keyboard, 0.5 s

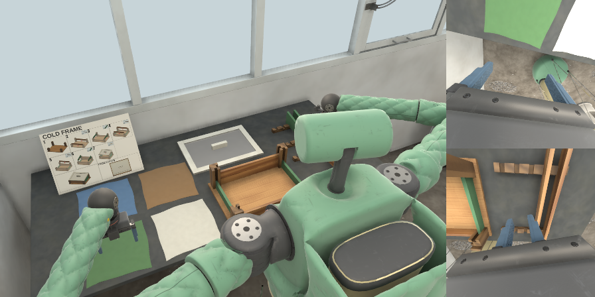R 458 1053 1331, 0 100 0, 78 0 62, 30. L -384 1002 721, 0 100 0, 92 0 39, 110. Base. Camera 1235, -2 63 77, 100 3 0

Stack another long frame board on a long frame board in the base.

R> d67 f49 w9 e14 L> d1
